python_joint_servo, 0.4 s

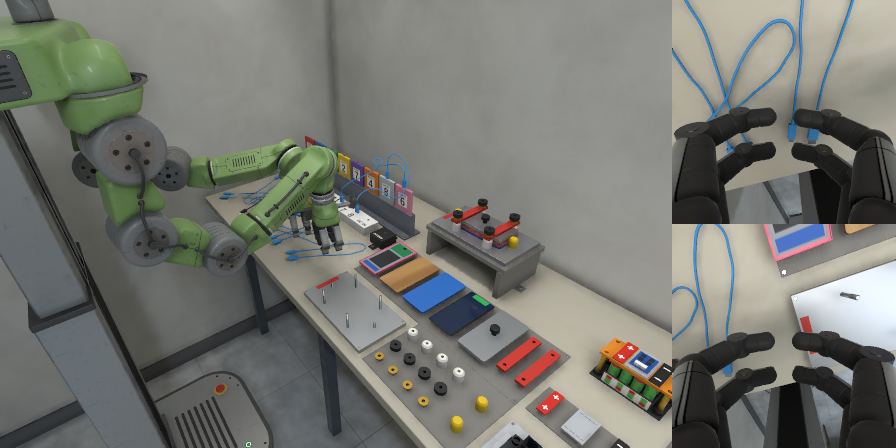R joints -7 -6 45 78 115 153 -130, 492 -149 901, 3 0 -100, -29 -96 -1, 14, tips 19 -15 131, 18 15 131, -18 15 131, -18 -15 130. L joints -25 -12 78 31 140 114 -124, 494 13 868, 5 1 -100, -36 -93 -3, 14, tips 18 15 131, 18 -15 131, -18 -15 131, -18 15 130. Torso joints 739. Base. Camera 28 -934 1557, 45 71 -54, 83 -56 -5
right.servo_j([-0.124, -0.110, 0.788, 1.357, 2.015, 2.666, -2.276])
right.gripper.move(0.014)
right.move_thumb(0.019, -0.015, 0.131)
right.move_index(0.018, 0.015, 0.131)
right.move_middle(-0.018, 0.015, 0.131)
right.move_ring(-0.018, -0.015, 0.130)
left.servo_j([-0.437, -0.214, 1.356, 0.537, 2.450, 1.998, -2.169])
left.gripper.move(0.014)
left.move_thumb(0.018, 0.015, 0.131)
left.move_index(0.018, -0.015, 0.131)
left.move_middle(-0.018, -0.015, 0.131)
left.move_ring(-0.018, 0.015, 0.130)
torso.move(0.739)
base.move(0.000, 0.000, 0.000)

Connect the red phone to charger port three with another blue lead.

right.servo_j([-0.111, -0.108, 0.806, 1.320, 1.999, 2.697, -2.303])
right.move_index(0.018, 0.015, 0.130)
left.servo_j([-0.447, -0.140, 1.271, 0.489, 2.488, 1.979, -2.173])
left.move_index(0.018, -0.014, 0.131)
left.move_middle(-0.018, -0.016, 0.131)
left.move_ring(-0.018, 0.015, 0.131)
